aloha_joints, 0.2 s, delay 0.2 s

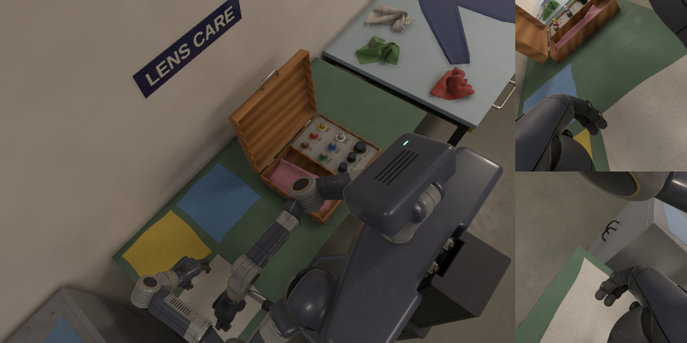R joints -41 64 -66 56 54 -56 1, 260 366 74, 0 -1 -100, 1 100 -1, 58, tips 15 10 124, 24 83 125, 6 83 126, -10 40 66, -21 39 59. L joints 68 57 -65 70 88 -102 -92, 436 362 74, 0 0 -100, 0 100 0, 57, tips 15 -10 125, 23 -83 125, 7 -83 125, -10 -41 66, -21 -39 60. Torso joints 576. Base. Camera 40 315 1224, 39 -29 -87, -74 -66 -11
[1.186, 0.992, -1.132, 1.225, 1.529, -1.780, -1.597, 0.60, 0.015, -0.010, 0.125, 0.023, -0.083, 0.125, 0.007, -0.083, 0.125, -0.010, -0.041, 0.066, -0.021, -0.039, 0.060, -0.722, 1.110, -1.147, 0.972, 0.950, -0.982, 0.013, 0.61, 0.015, 0.010, 0.124, 0.024, 0.083, 0.125, 0.006, 0.083, 0.126, -0.010, 0.040, 0.066, -0.021, 0.039, 0.059, 0.576, 0.000, 0.000, 0.000]

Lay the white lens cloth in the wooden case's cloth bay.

[1.181, 0.965, -1.153, 1.129, 1.489, -1.742, -1.702, 0.60, 0.015, -0.010, 0.124, 0.023, -0.083, 0.125, 0.007, -0.083, 0.125, -0.010, -0.041, 0.067, -0.021, -0.039, 0.060, -0.796, 1.087, -1.140, 0.828, 0.962, -0.885, -0.054, 0.61, 0.015, 0.010, 0.124, 0.024, 0.083, 0.125, 0.006, 0.083, 0.126, -0.010, 0.041, 0.066, -0.021, 0.039, 0.059, 0.576, 0.000, 0.000, 0.000]
